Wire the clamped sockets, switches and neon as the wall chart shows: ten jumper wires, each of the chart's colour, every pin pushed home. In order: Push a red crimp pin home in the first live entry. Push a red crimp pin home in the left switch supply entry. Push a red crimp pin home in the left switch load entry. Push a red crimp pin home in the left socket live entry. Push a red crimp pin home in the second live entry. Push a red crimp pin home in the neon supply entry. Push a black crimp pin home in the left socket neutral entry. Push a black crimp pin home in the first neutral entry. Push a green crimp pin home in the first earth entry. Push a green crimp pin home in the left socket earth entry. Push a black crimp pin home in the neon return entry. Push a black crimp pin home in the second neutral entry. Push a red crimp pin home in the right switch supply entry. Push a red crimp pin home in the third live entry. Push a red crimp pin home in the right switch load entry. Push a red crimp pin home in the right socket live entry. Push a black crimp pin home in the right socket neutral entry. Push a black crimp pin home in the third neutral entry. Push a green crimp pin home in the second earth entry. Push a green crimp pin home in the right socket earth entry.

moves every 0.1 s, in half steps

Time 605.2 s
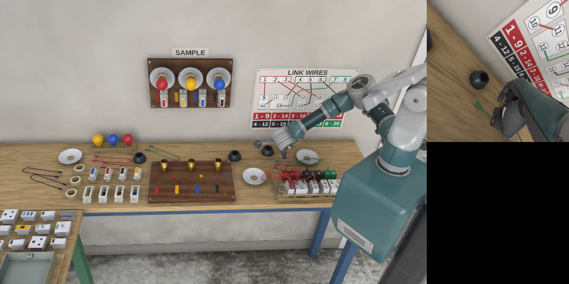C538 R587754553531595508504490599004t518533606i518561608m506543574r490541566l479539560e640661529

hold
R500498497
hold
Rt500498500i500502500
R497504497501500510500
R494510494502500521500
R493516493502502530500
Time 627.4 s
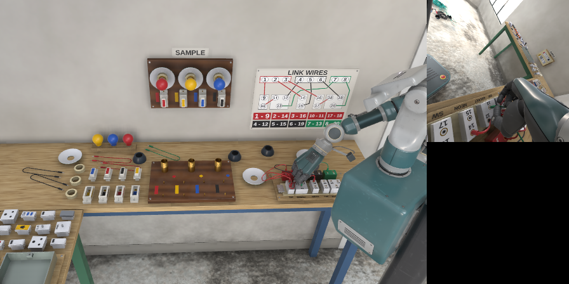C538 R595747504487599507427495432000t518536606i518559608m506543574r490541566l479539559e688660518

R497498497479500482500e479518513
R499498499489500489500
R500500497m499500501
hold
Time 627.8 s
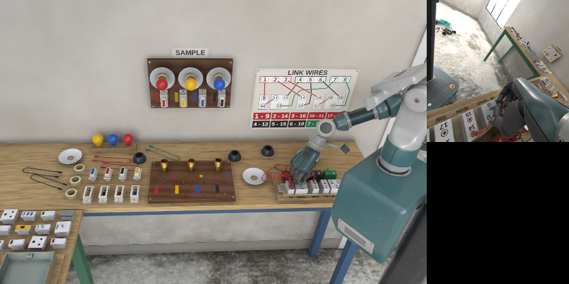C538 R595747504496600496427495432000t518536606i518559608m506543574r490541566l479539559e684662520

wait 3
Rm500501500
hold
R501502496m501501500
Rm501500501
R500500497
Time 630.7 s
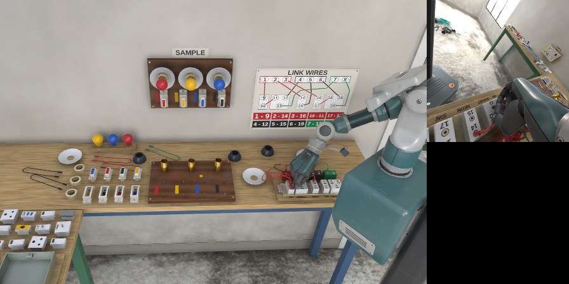C538 R595750504496600497427495432000t518541604i520553606m507544564r490541558l479540552e683664520

Rm500501498r500501498l500501499
R504532499l500501499
R503534497r499501499
Rr499501499l500501499
Rt504525483
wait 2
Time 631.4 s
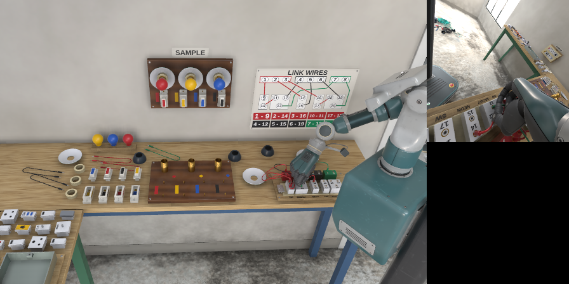C538 R595750504495600497427495432000t518541604i520553605m507545563r490543555l478542551e683664520

R504518499
R504502499
R501496499t504525482
R500492497i506475480
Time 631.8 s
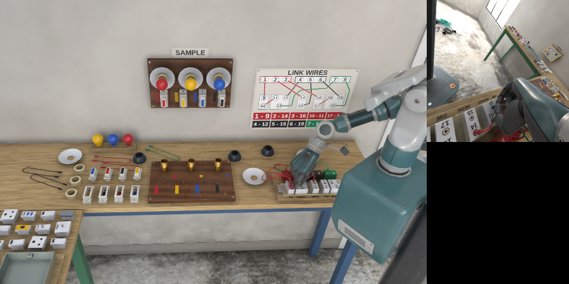C538 R595749505496600496427495432000t518542606i519553608m507545563r490543555l478542551e684664520

Rt505525479i506475479
R500498497
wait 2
Rt504523481i506477481m500500501r500500501l500500501
Rt502512491i503488491m500500502r501498503l501498504
Rt500497498i500503498m500500506r500498506l501498506
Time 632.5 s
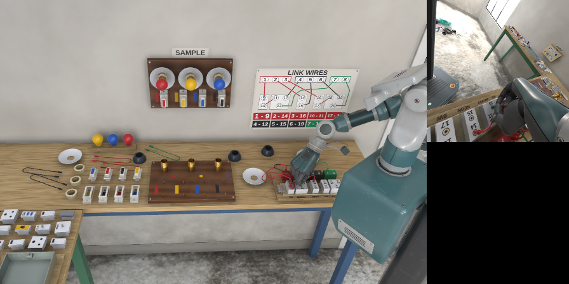C538 R595749505496600497427495432000t518541606i519553608m507545564r490541558l478541553e685664520

Rt500492500i499508500m500499506r500498509l501498506
Rt500491500i499509500l500499503
Ri499508501m500500503r500500504l500500502
Rt500497500i500502500l500500502
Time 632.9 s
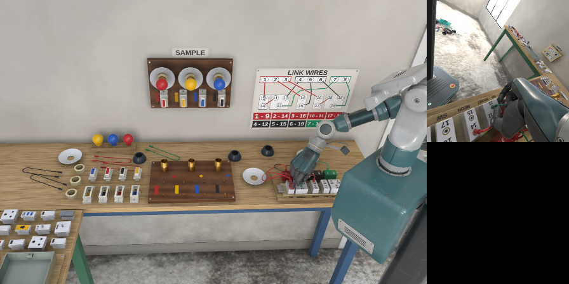C538 R595749505496600497427495432006t517533606i518563608m507544570r490540566l478539558e685664520

Rt500499501m500500505
R500488497
R500466497l501500501
R500446497501506501500e523478486
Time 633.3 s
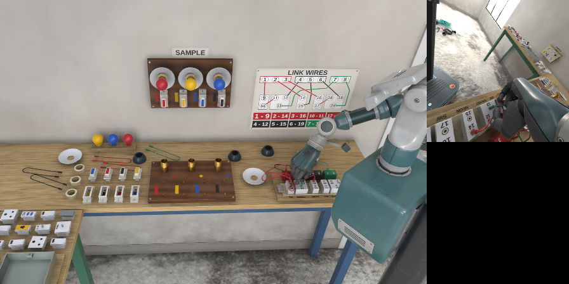C538 R595744505496600497427495432006t517532607i518562608m507544575r490540566l479539560e686663519

R499432501506516503500
R500440508511532503500t500501500
R500464514516550504500e558508464
R502484518520558508500
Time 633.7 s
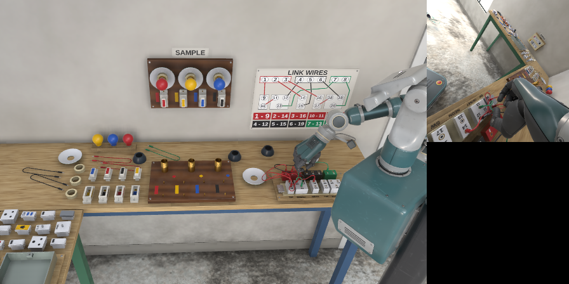C538 R595734508494600507411498454005t518533607i518562608m507544575r490540566l479539560e695660514

R503490520518560513500
R502486518517556517500
R503486517517550520500
R503486517519546521500
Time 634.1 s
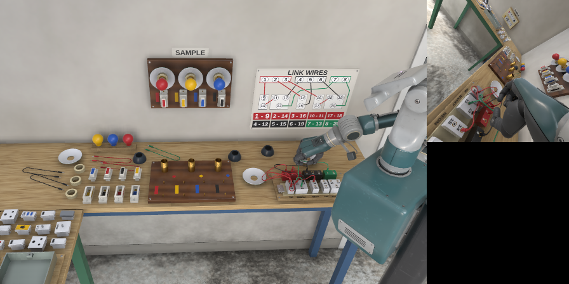C538 R596731513487596523401489490005t518533607i518562608m507544575r490540566l479539560e704663506

R504482518520542525500
R506478520521536530500
R507476518521530532500
R504468518520510534500
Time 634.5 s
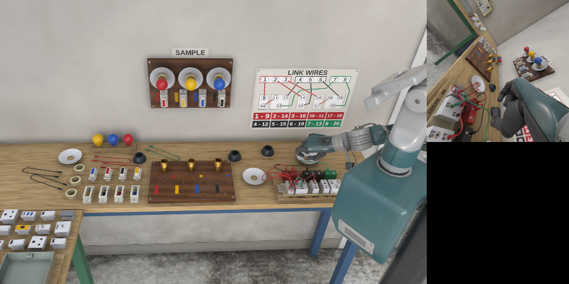C538 R597727518475588540406468510005t518533607i518562607m507544575r490540566l479539560e710666500

R503458520519486532500
R504468516511478517500
R503484506503480503500
R499494501497482492500
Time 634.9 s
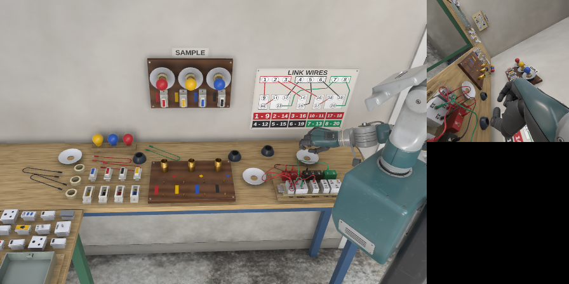C538 R597721520461583540409459495005t518533607i518562608m507544575r490540566l479539560e716666493

R497494500496484490500
R496494499496484490500
R496494499496484490500
R499496499496486490500
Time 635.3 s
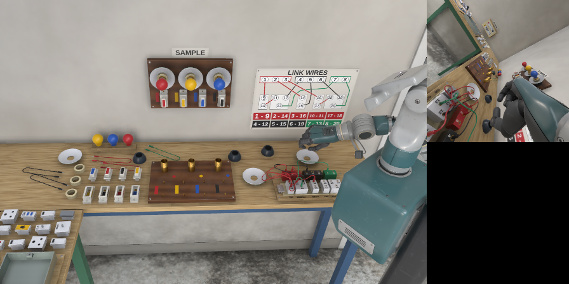C538 R597720521463587533407465486005t518533607i518562607m507544575r490540566l479539560e715663494

R497494497496482484500
R494494497493476470500
R493496496488470458500
R494506497490472453500
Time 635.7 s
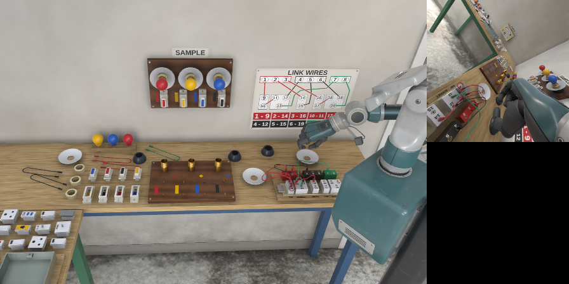C538 R597719521479595523405486471005t518533607i518562607m507544575r490540566l479539560e710664500

R497520497493480459500
R500530497497488472500e466526529
R500532497
R501522496
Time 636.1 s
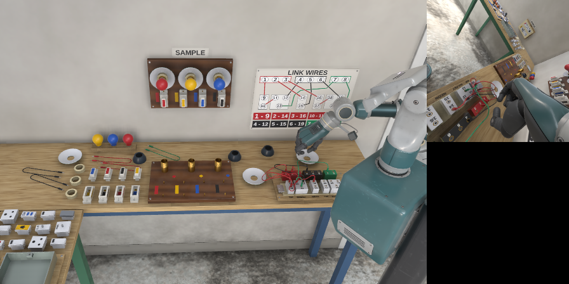C538 R597726521493598519407501464005t518533607i518562607m507544575r490540566l479539560e702669508

R500506497
hold
hold
B502502502
B507509510
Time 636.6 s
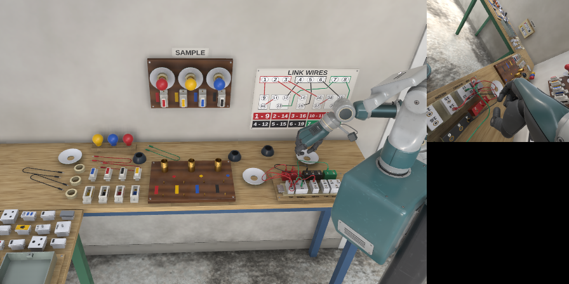C538 R597726521493598519407500464005t518533607i518562607m507544575r490540566l479539560e701669508

B515519521
B522529533
R489500497500500497500 B528537542
B533545549
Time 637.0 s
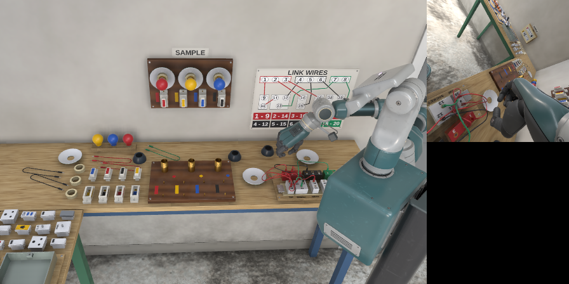C538 R574726518492598519410501456005t518533607i518562607m507544575r490540566l479539560e678669514

R499500499 B537550555
B539553559
B539554560
B538553559
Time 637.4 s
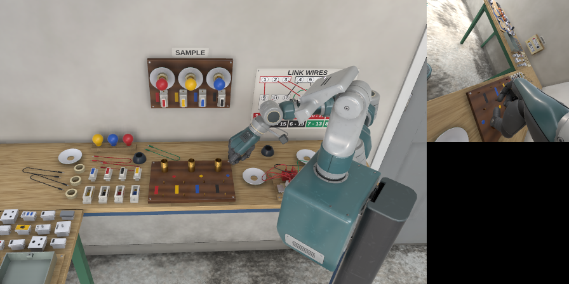C538 R534726508489598517418501443005t518533607i518562607m507544575r490540566l479539560e632669520

B536550556
B533546551
B529539544
B523531535
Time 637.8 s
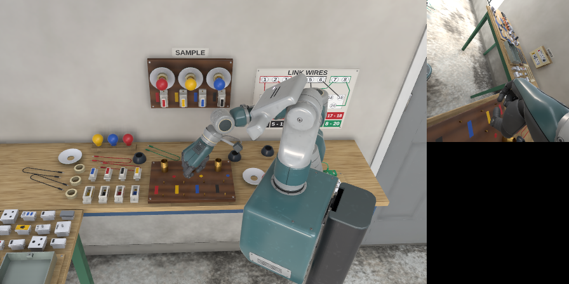C538 R489726489487598515429501430005t518533607i518562607m507544575r490540566l479539560e591669519

B516522525
B509512514
B504503506
B507500506
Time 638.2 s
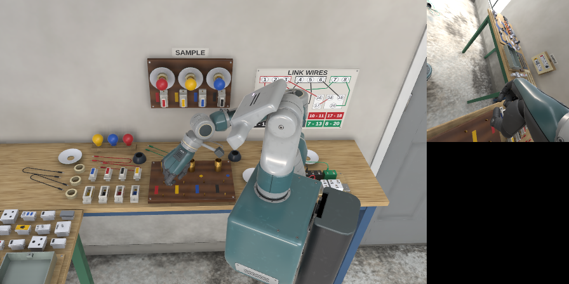C538 R478726482486598515432501426005t518533607i518562607m507544575r490540566l479539560e578669517

B515500512
B525502521
B534504529
B541506536
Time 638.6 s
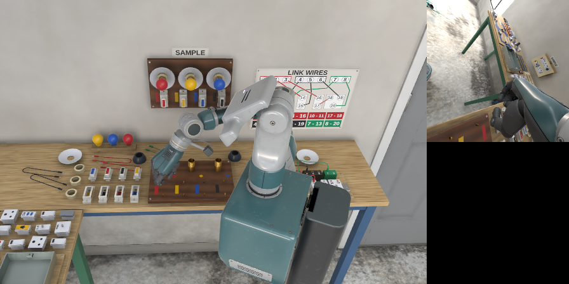C538 R465726481485598514436501423005t518533607i518562607m507544575r490540566l479539560e562669522

B547506540
B550506544
B553507547
B555507549
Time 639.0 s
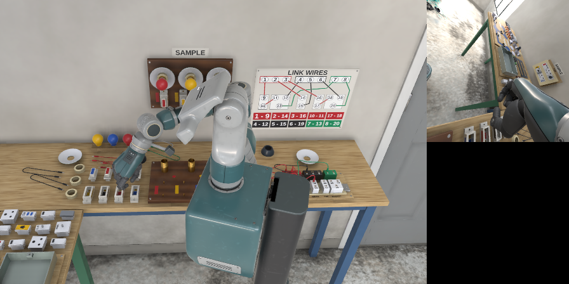C538 R438726477484598512445501416005t518533607i518562607m507544575r490540566l479539560e525669528

B556507549
B554507547
B551507545
B548506542
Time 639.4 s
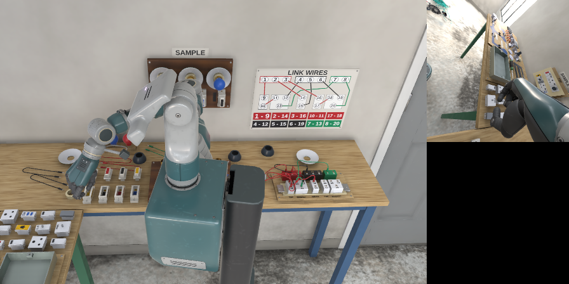C538 R400726465482598509459501409005t518533607i518562607m507544575r490540566l479539560e484669529

B543505538
B537504532
B529503526
B521502519
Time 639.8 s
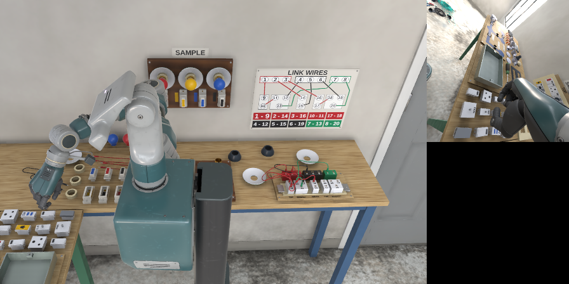C538 R378726454481598507468501405005t518533607i518562607m507544575r490540566l479539560e455669527

B512502511
hold
hold
hold
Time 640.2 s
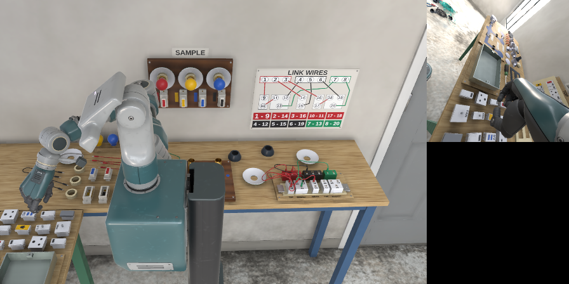C538 R375726452481598507470501405005t518533607i518562607m507544575r490540566l479539560e450669526

hold
hold
hold
hold
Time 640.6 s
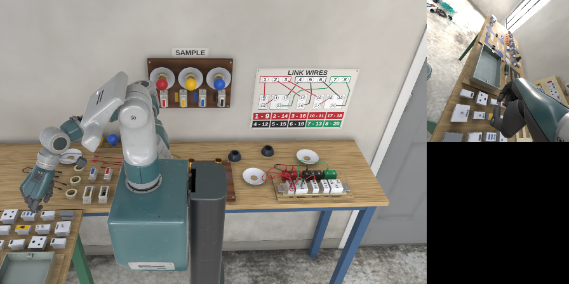C538 R375726452481598507470501405005t518533607i518562607m507544575r490540566l479539560e450669526

hold
hold
R499500499
R492500503500504503500
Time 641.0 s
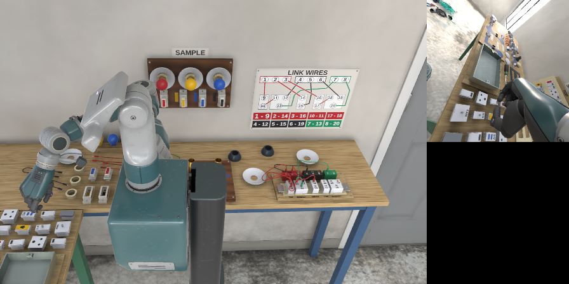C538 R374726452481598507470501405005t518533607i518562607m507544575r490540566l479539560e449669526

R480500509500510506500
R466500517500516511500
R452500526500520517500
R439498536500526520500
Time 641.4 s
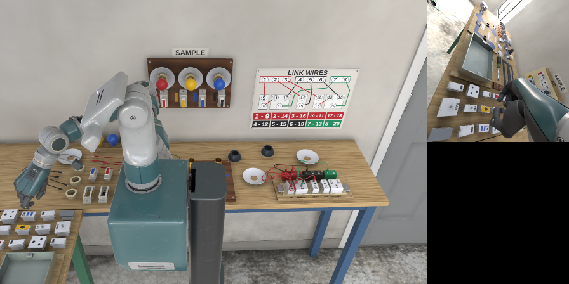C538 R365726457473596510458498409005t518533607i518562607m507544575r490540566l479539560e450670526

R430494543499528524500
R424490549497530528500
R421486554496528533500
R421480557495526537500
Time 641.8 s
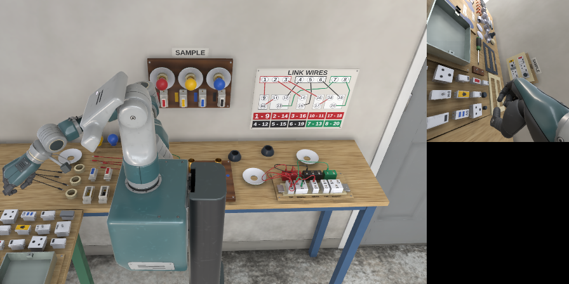C538 R348724468457589514442485420005t518533607i518562607m507544575r490540566l479539560e449670526

R423476559493522538500e497496500
R430474557493518538500
R440472553493510538500
R454478547495502534500
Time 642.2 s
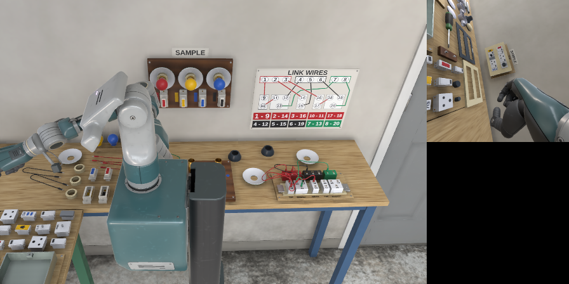C538 R334719479439577516440467428005t518533607i518562607m507544575r490540566l479539560e449671526

R466480540496494530500e500502500
R478490531497488525500e500498500
R490502524499482518500e497492500
R504518518501476507500e499498499
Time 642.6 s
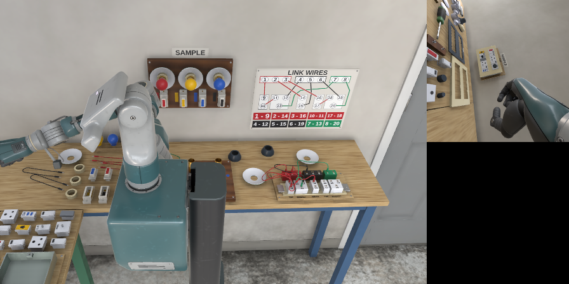C538 R328717487424565506455455423005t518533607i518562607m507544575r490540566l479539560e449670526

R517532517504472499500e499506499
R530548518506472489500e499510499
R540556520507474482500e500504500
R547564524511476474500e499506499
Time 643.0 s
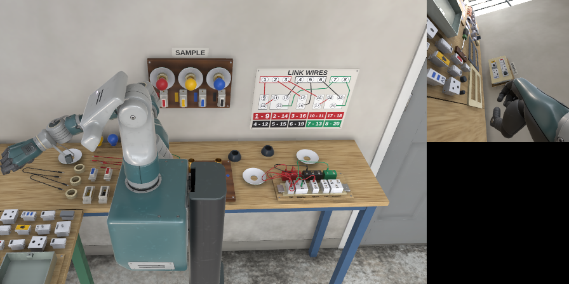C538 R334728491430572495467462414005t518533607i518562607m507544575r490540566l479539560e450671526

R551566531513478470500
R555566535511482466500
R554560536511486466500
R554554536512490467500
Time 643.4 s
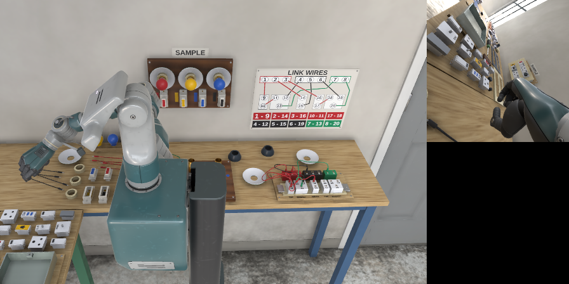C538 R346743499450586494471477407005t518533607i518562607m507544575r490540566l479539560e449671526

R550546535513494470500
R543536531511496474500
R534526525508498480500
R526518517506498486500
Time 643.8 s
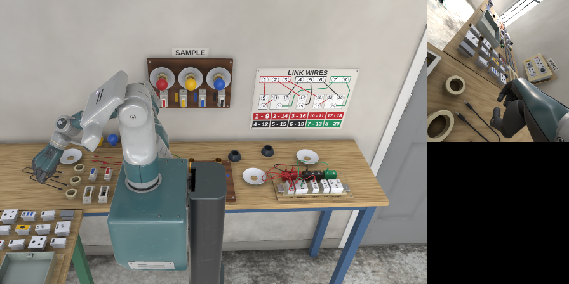C538 R354750505464593499471487405005t518533607i518562607m507544575r490540566l479539560e449671526

R514508508504498493500
R506500500503500497500
hold
hold
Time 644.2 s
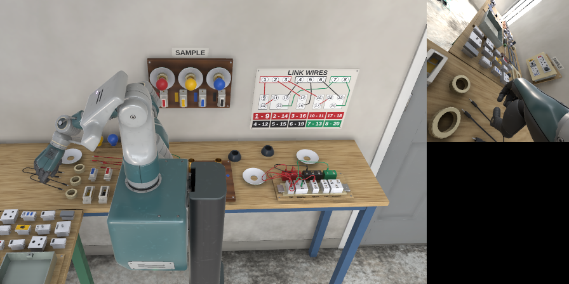C538 R356751506468595500471490405005t518533607i518562607m507544575r490540566l479539560e449671526

R501498499
R501500499500500497500
R506508497498500487500
R510516496496498476500
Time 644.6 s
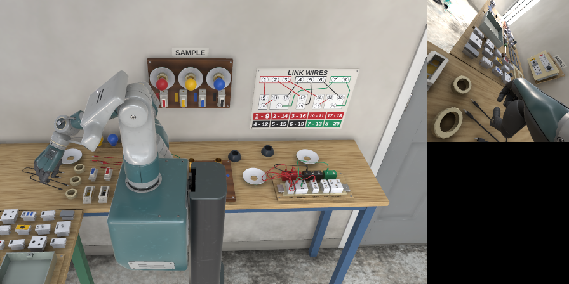C538 R357753506474596499470491405005t518533607i518562607m507544575r490540566l479539560e448671526

R516524496494498466500
R518530496494500458500
R520538494494500455500
R517538494493500459500
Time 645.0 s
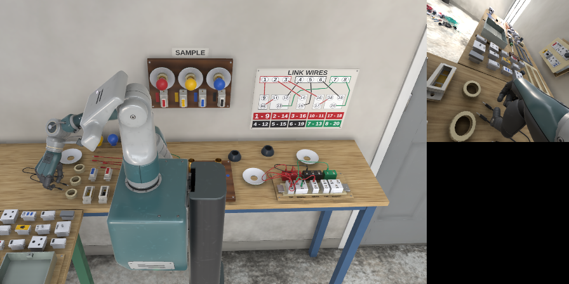C538 R362760506503600494469496405005t518533607i518562607m507544575r490540566l479539560e438675522

R514534497496500470500
R510526499498500482500
R507518499
R504510499500500497500
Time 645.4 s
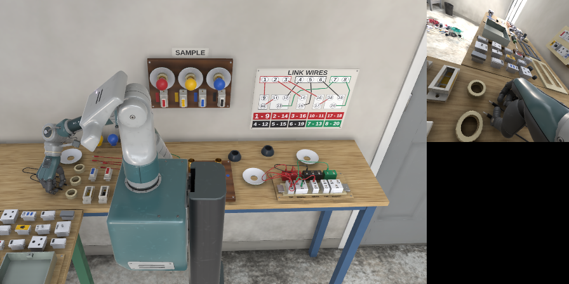C538 R363764505515599493469498405004t518534606i518562607m507544575r490540566l479539560e431679519

R504510499
Rt500498501
Rt500497502
Rt500496502
hold
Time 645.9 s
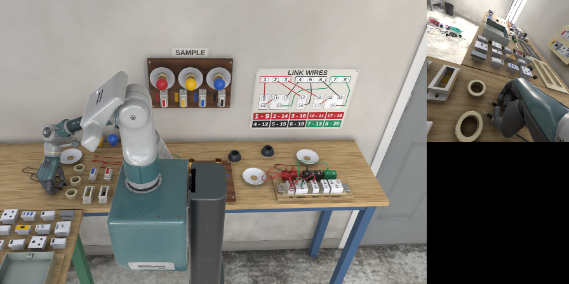C538 R363765505516598493469498405003t518535605i518562607m507544575r490540566l479539560e430680518

R504502499t500495503
R506498497t499495503
R504498493t499495503
R501500487
